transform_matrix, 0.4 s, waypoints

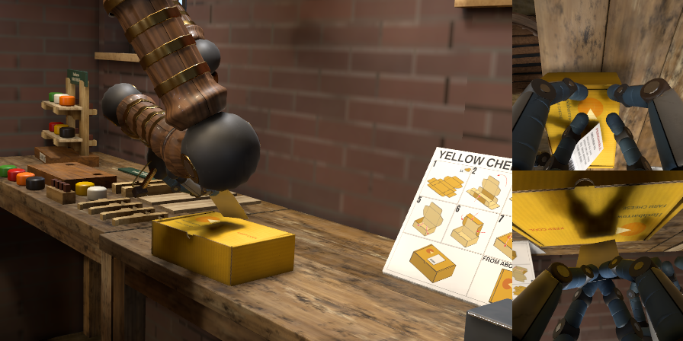R 480 85 174, 76 21 -61, 27 76 59, 0, tips 0 -11 179, 17 -1 177, 2 8 178, -10 0 179. L 513 221 157, 0 0 -100, 51 86 0, 44, tips 0 32 179, 32 0 178, 1 -32 179, -32 0 179. Base. Camera -165 -1270 452, 48 86 -16, 88 -48 4
right matrix: -0.589 0.272 0.761 0.480 0.618 0.758 0.208 0.085 -0.520 0.593 -0.615 0.174; gripper: 0.000; thumb: 0.000 -0.011 0.179; index: 0.017 -0.001 0.177; middle: 0.002 0.008 0.178; ring: -0.010 0.000 0.179
left matrix: -0.859 0.512 0.000 0.513 0.512 0.859 -0.004 0.221 -0.002 -0.003 -1.000 0.157; gripper: 0.044; thumb: 0.000 0.032 0.179; index: 0.032 0.000 0.178; middle: 0.001 -0.032 0.179; ring: -0.032 0.000 0.179
base: 0.000 0.000 0.000

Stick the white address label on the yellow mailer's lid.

right matrix: -0.505 0.367 0.782 0.478 0.718 0.681 0.143 0.082 -0.480 0.633 -0.607 0.147; thumb: 0.000 -0.001 0.173; index: 0.008 -0.002 0.171; middle: 0.000 -0.006 0.169; ring: 0.008 -0.001 0.168
left matrix: -0.859 0.512 0.000 0.527 0.512 0.859 -0.003 0.188 -0.002 -0.003 -1.000 0.144; gripper: 0.045; thumb: 0.000 0.033 0.180; index: 0.032 0.000 0.179; middle: 0.000 -0.032 0.179
